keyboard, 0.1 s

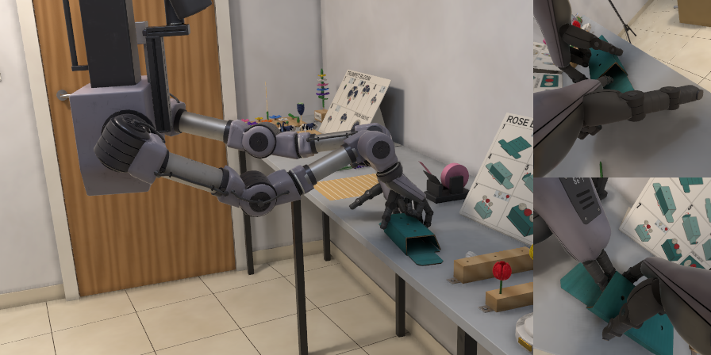R 309 587 1503, -16 98 -8, 97 17 18, 89, tips 15 -3 126, 26 102 126, 5 101 125, -11 41 63, -27 38 57. L 305 619 1630, 6 99 16, -23 -14 96, 96, tips 111 -8 76, 31 -145 94, 5 -158 96, -11 -38 59, -27 -36 54. Base. Camera 1419, -2 28 96, 100 6 0

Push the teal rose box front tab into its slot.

R> d1 l1 x15 L> index 0 1 2 middle 0 1 1
